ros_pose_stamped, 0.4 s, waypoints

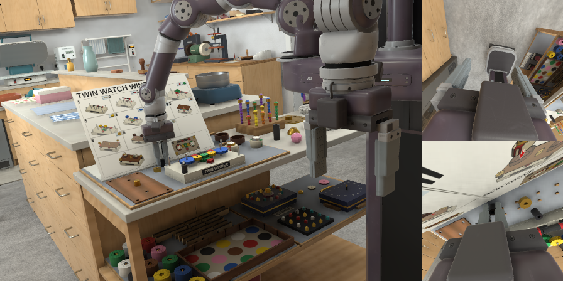R 290 -591 30, 0 0 -100, -94 33 0, 14. L 405 175 195, 0 0 -100, 0 -100 0, 94. Base. Camera 842 469 401, -56 -79 -26, -79 60 -10
right_pose: {position: {x: 0.2895, y: -0.5905, z: 0.0302}, orientation: {x: 0.577, y: -0.816, z: 0.001, w: 0.002}}
right_gripper: {position: 0.0144}
left_pose: {position: {x: 0.4053, y: 0.1747, z: 0.1951}, orientation: {x: -1.000, y: 0.000, z: 0.001, w: 0.000}}
left_gripper: {position: 0.0940}
base: {forward: 0.0000, left: 0.0000, turn_left: 0.000}

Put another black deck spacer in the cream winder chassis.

right_pose: {position: {x: 0.2934, y: -0.5759, z: 0.0673}, orientation: {x: 0.563, y: -0.826, z: 0.002, w: 0.002}}
right_gripper: {position: 0.0000}
left_pose: {position: {x: 0.4053, y: 0.1745, z: 0.1952}, orientation: {x: -1.000, y: 0.000, z: 0.000, w: 0.000}}
